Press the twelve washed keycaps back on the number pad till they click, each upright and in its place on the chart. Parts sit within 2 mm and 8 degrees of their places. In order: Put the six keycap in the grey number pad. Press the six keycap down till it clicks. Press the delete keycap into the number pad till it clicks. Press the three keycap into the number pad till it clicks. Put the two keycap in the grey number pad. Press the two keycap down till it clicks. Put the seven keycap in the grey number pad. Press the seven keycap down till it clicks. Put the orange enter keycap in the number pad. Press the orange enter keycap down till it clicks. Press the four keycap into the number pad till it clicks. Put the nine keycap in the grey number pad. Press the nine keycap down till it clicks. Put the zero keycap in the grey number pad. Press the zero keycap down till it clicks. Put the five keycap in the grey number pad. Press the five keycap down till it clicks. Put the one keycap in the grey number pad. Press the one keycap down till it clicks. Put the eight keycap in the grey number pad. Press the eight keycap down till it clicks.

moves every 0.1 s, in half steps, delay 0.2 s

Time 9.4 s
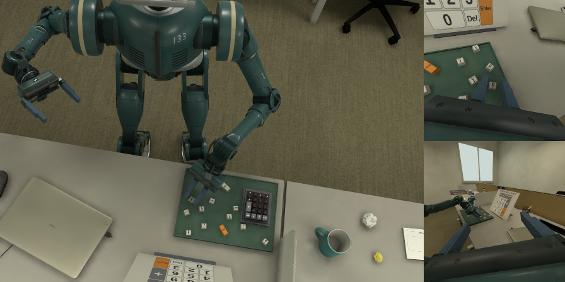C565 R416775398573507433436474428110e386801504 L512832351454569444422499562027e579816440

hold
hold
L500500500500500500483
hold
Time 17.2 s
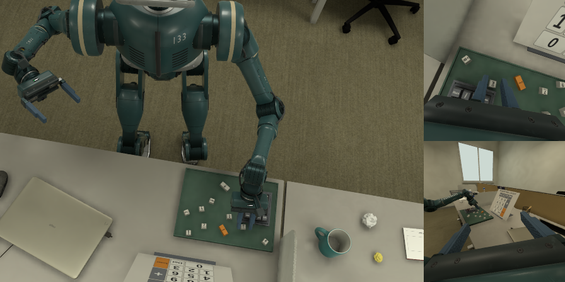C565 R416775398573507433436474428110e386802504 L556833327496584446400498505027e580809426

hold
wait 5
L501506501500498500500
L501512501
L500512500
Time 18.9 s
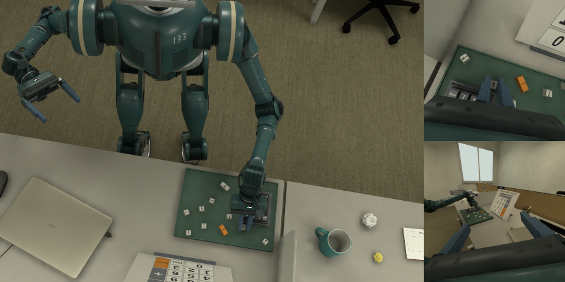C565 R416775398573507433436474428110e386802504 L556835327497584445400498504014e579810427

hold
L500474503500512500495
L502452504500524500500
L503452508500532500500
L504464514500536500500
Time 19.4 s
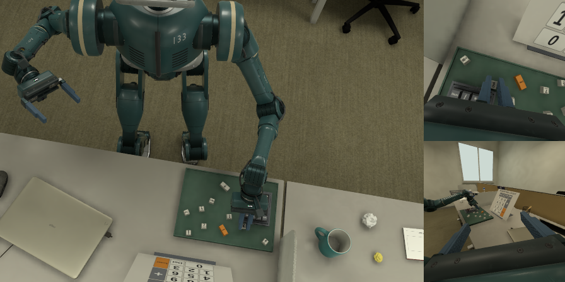C565 R416775398573507433436474428110e386802504 L556830328492584446401499513014e582808426

L505478521500538500500e526486513
L507488525500538500500e523490516
L507498525501538501500
L507500525501538501500
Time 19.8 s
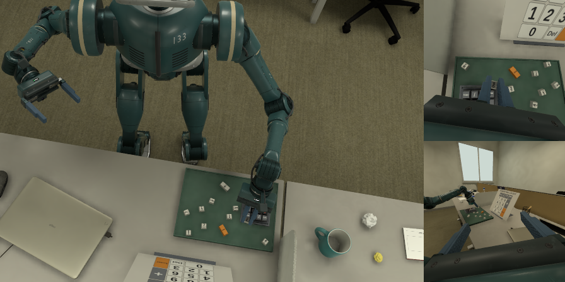C565 R416775398573507433436474428110e386802504 L557824332478584450408500540014e588804428

L508500526500538500500
L508500526500538500500
L508500526500538500500
L508500526500538500500
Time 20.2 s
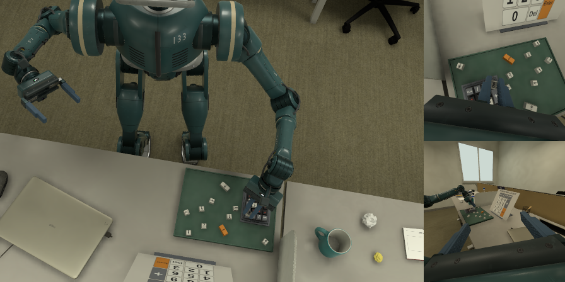C565 R416775398573507433436474428110e386802504 L559824338465584458424500565014e593801431

L508500526500538500500
L508500526500538500500
L507500528500540500500
L508500526501538501500
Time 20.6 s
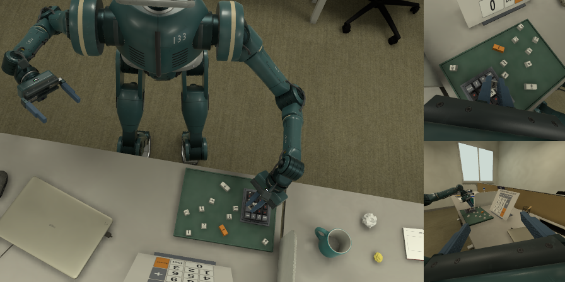C565 R416775398573507433436474428110e386802504 L561825344455584470446501584014e596798432

L508500526500538500500
L510500528500538500500
L510502528500538500500e500494492
L508502526500538500500
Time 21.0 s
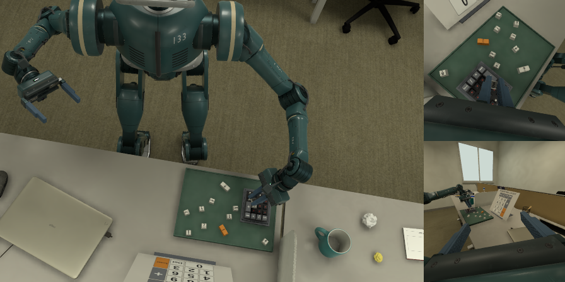C565 R416775398573507433436474428110e386802504 L562825350448584484473501596014e598796432

L507506525501538499500
L508510521501538499500
L505512515500534500500
L503512511500526500500
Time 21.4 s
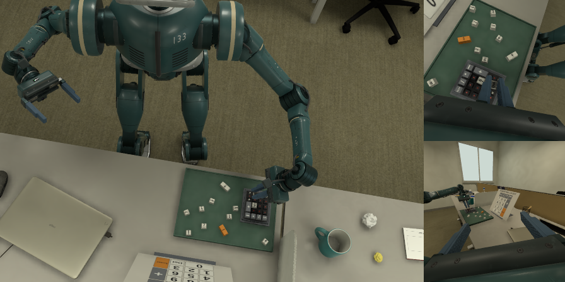C565 R416775398573507433436474428110e386801504 L564826355446584500502501600014e598794429

L502506504500514500500
hold
hold
hold
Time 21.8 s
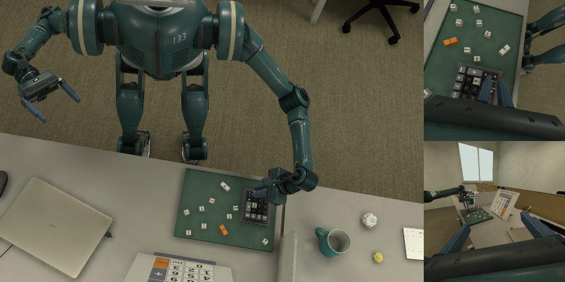C565 R416775398573507433436474428110e386801504 L565828357447584507514501599014e597793427

L500510500
L500516500
L499516501
L499512501
L500512500
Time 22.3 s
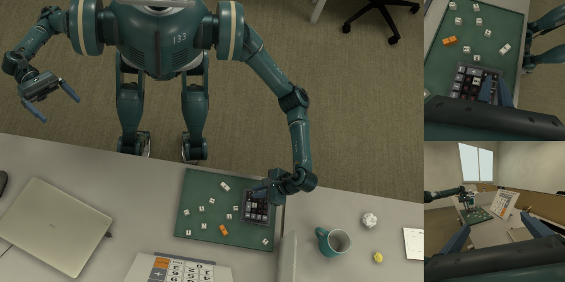C565 R416775398573507433436474428110e386801504 L565830357447584506514501599014e597794428

L500512500
L500514500
L500516500
L500516500
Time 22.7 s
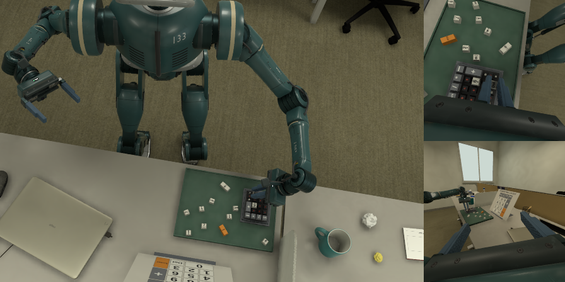C565 R415775398573507433436474428110e386801504 L565831357446584506514502599014e597794428

hold
hold
L500508500
L500500500501500499510
L500498500501500499505
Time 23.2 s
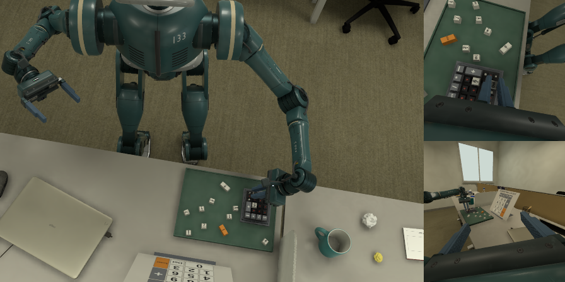C565 R415775398573507432436474428110e386801504 L565831357446584506514502599014e597794428

hold
hold
hold
hold
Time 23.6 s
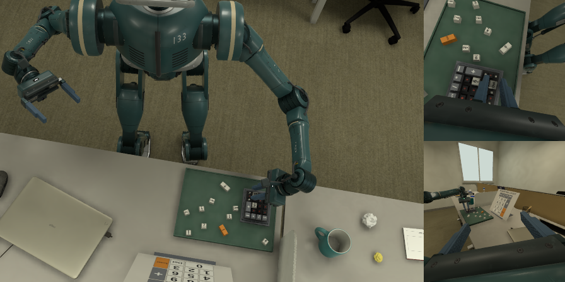C565 R416775398573507432436474428110e386801504 L564831357447584507514501599024e597794428

hold
hold
L500498500
L494488497501496501500
L483478495500492503508
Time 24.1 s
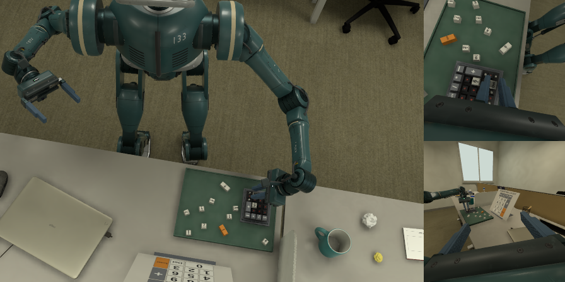C565 R416775398573507433436474428110e386801504 L564831357447584507514501599019e597794428

L457478488500486506500
L432484479500478508500e478524494
L409490472501474511500e467532492
L396494468501474511500e463532488
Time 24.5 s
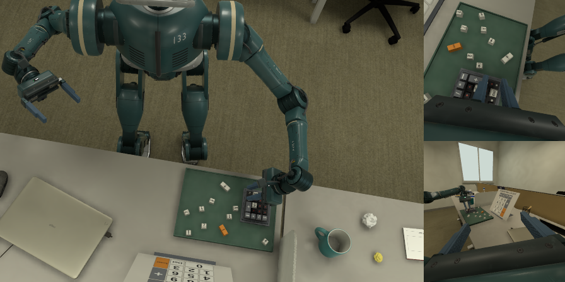C565 R416775398573507432436474428110e386802504 L556826354443582501503501600027e595796427

L391498469499474510500e458532487
L391500469498472511500e454532488
L394502468498472511500e451532488
L395508470496474510500e448532488
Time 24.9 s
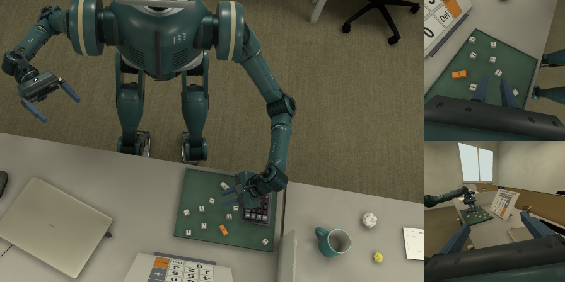C565 R416775398573507433436474428110e386801504 L532825347437577489482500598027e585803424

L405518474496474510500e450534498
L422524478496474510500e455532505
L447528484496482507500
L467524489497490503500
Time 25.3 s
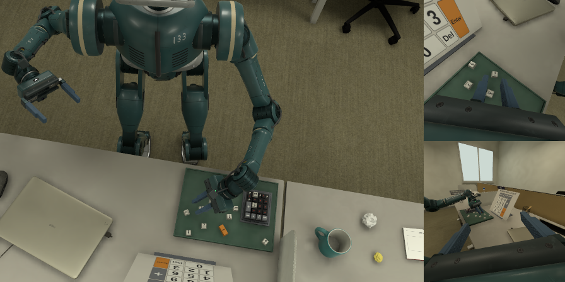C565 R416775398573507432436474428110e386801504 L512828342435571474463500593027e575810423

L484516497499494501500
hold
hold
hold
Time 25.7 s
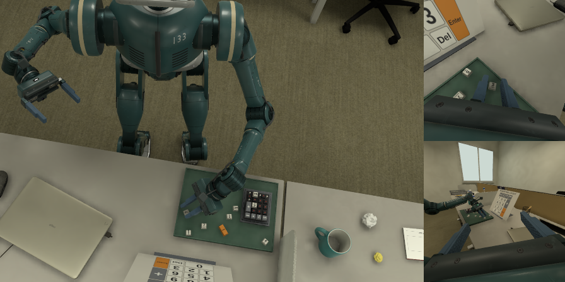C565 R416775398573507433436474428110e386801504 L507832340435569470458500591027e572813424

L500506500
L500512500
L500512500
L500508500
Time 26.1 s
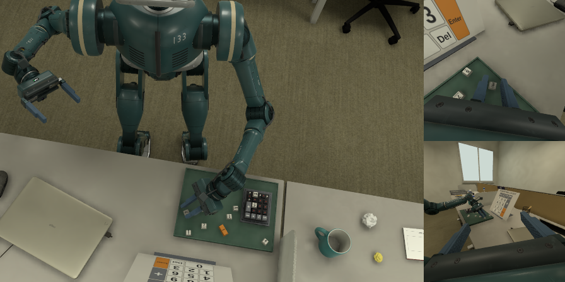C565 R416775398573507433436474428110e386801504 L507833340435569470458500591027e571813424

L500504500
hold
L500500500500500500483
hold
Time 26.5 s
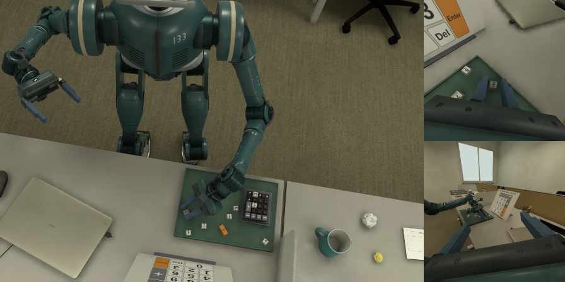C565 R416775398573507433436474428110e386801504 L507834340435569470458500591027e571813424

hold
hold
hold
hold
L507476501500494500496
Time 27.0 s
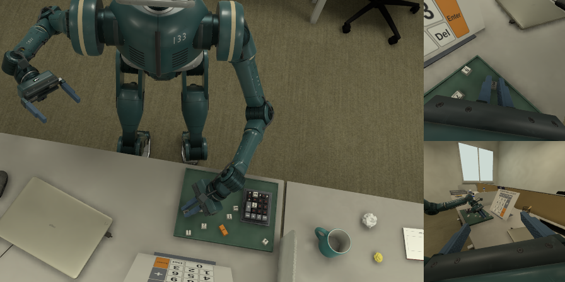C565 R416775398573507433436474428110e386801504 L507834340435569470458500591013e571813425

L516454501500486500500
L536454505500476500500
L554466509500466500500e527504535
L576478512500462500500e532508548
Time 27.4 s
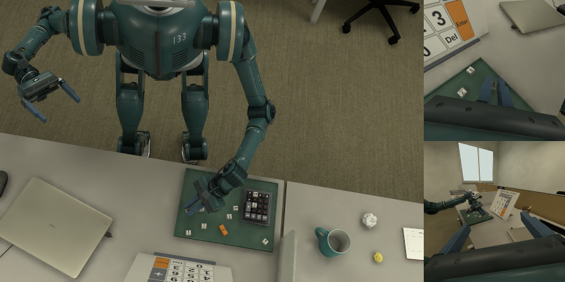C565 R416775398573507433436474428110e386801504 L513826341439569461446500584013e575812426

L587490514500462500500e535504553
L590498514500462500500e534502558
L591500515500462500500e530500557
L590500517500462500500e525500555
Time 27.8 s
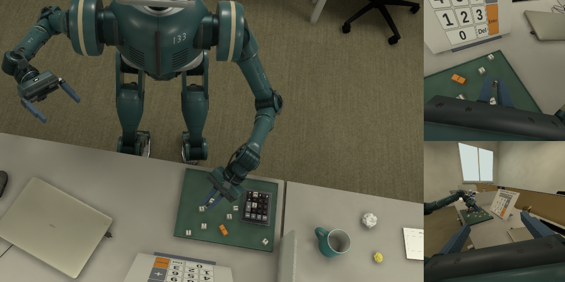C565 R416775398574507433436474428110e386801504 L530824344451569447426499567013e582813438

L590500517500462500500e522500553
L591502515500462500500e517500550
L590502514500462500500e511500545
L580506513501462499500
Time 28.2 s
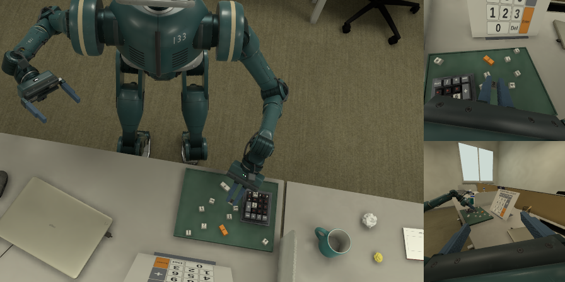C565 R416775398573507433436474428110e386802504 L550824347468569435410499543013e587813450

L566510511501462499500
L546512509500470500500
L529512507500482500500
L514508502500492500500
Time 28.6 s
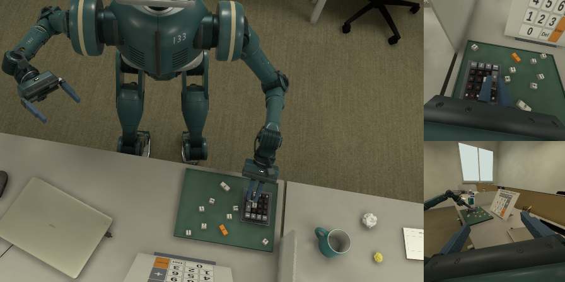C565 R416775398573507433436474428110e386802504 L565826350486569429402498518013e587815457

hold
hold
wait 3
L499500499
hold
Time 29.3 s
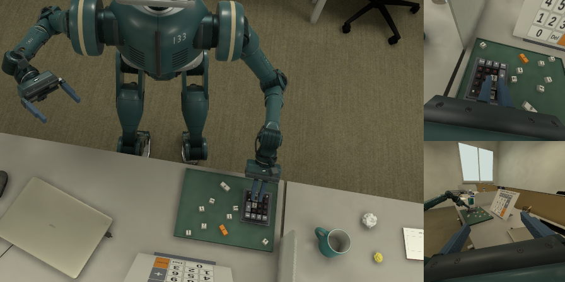C565 R416775398573507433436474428110e386802504 L567827350489569429401498514013e586815458

hold
hold
L499508501500498500500
L499516501
L500516500
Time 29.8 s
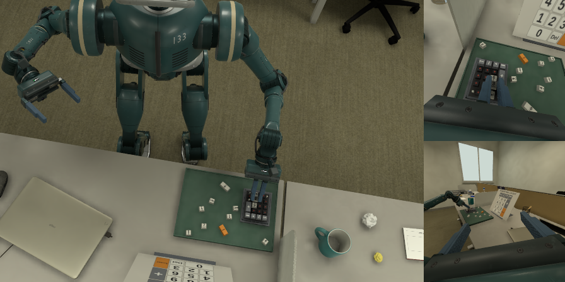C565 R416775398573507433436474428110e386802504 L567827350489569429401498514013e586815458

L500512500
L500510500
L500512500
L500516500501500499500
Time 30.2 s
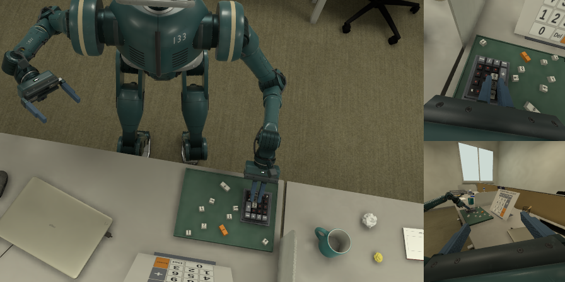C565 R416775398573507433436474428110e386802504 L567830350489569428401499513013e585816459

L500518500
hold
hold
L499508499
L499502499504500501510
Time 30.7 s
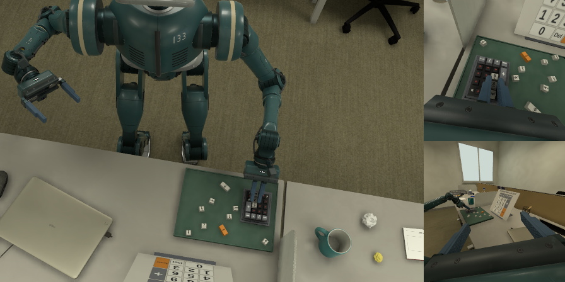C565 R415775398573507433436474428110e386802504 L567830350490568428401499513013e585816460

L499500499501500501506
hold
hold
L500498500
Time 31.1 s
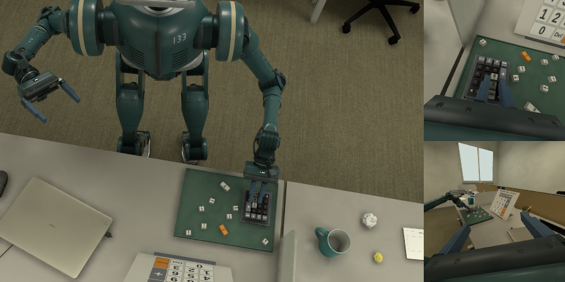C565 R416775398573507432436474428110e386802504 L567830350490569429401499513019e585816459

L493488496500496500500
L482478490500492500507
L456482474500488500500
L434492459500484500500
L437502459500484500500
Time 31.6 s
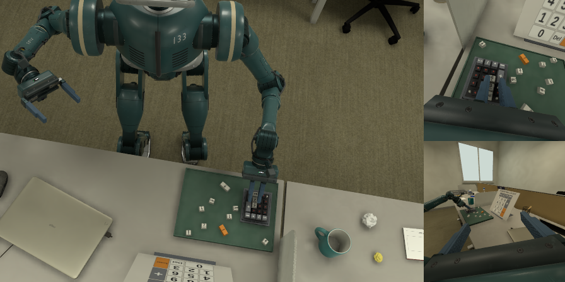C565 R416775398573507433436474428110e386802504 L564827348493569428400499509025e581818454

L450508468500486500500e509484451
L459512474500488500500e579436445
L468516476500488500500e599408433
L476522481500490500500e577408432
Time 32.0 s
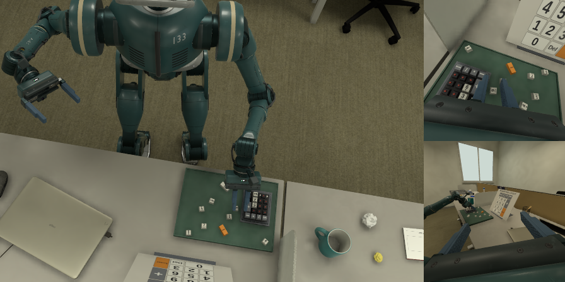C565 R416775398573507432436474428110e386801504 L550827340500569428400498498026e583814441

L485524487501492501500e548426447
L494514495501496501500e523458472
L500504500e510484492
hold
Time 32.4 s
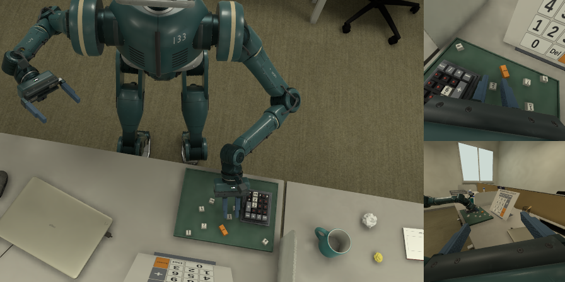C565 R416775398573507432436474428110e386801504 L544831336504569428400498492026e594799430

hold
L500506500e504494498
L500514500e508486494
L500512500e508486494
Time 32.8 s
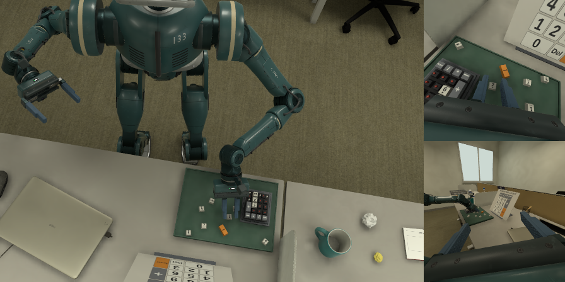C565 R416775398573507432436474428110e386801504 L544832336504570428400498492026e595798430

L500506500e506490497
L500504500e504494498
L500502500
hold
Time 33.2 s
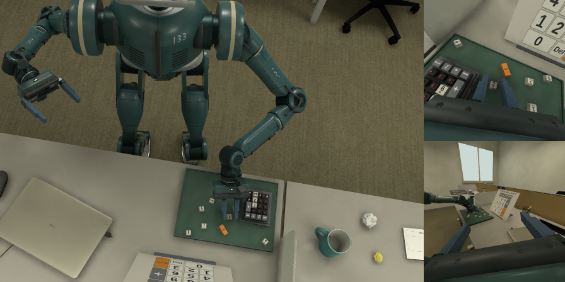C565 R416775398573507433436474428110e386801504 L544834336504570428400498492026e596796429

L500500500500500500483
L500500500
hold
hold
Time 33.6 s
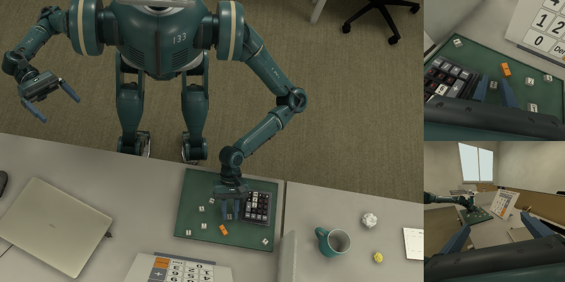C565 R416775398573507432436474428110e386801504 L544834336504570428400498492020e596796429

hold
hold
L507476504500502500500
L520452510500506500500
L551452524500514500500
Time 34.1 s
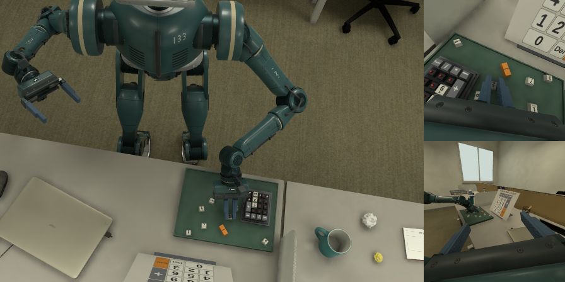C565 R416775398573507433436474428110e386801504 L544834336504570429400498493014e597795429

L578468539500520500500
L591484545500524500500
L587498544501524501500
L564508534501516501500
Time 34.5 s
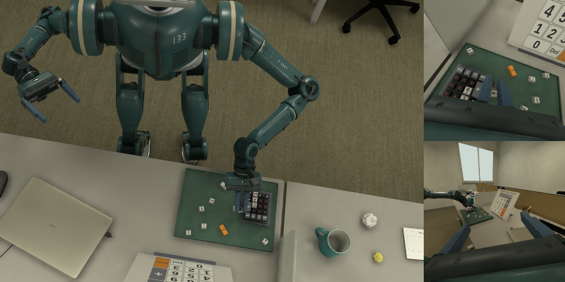C565 R416775398574507433436474428110e386801504 L557825343496569428400498504014e611780442

L542510519500508500500
L520508510500504500500
hold
hold
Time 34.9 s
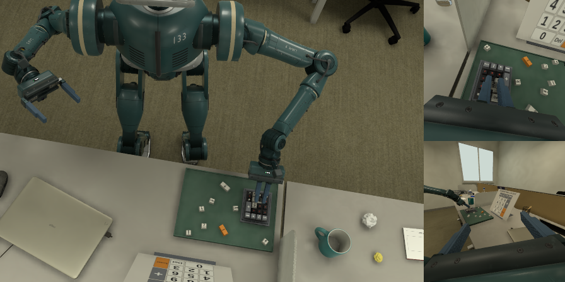C565 R416775398573507433436474428110e386801504 L569827349487570429401498516014e616770450

hold
L500506497
L501514499499500499500
L500514500
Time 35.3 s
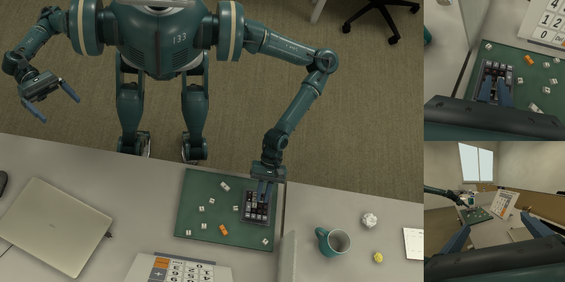C565 R416775398573507433436474428110e386801504 L569827349487570430401498516014e616770450

L500508500
L500504500
hold
hold
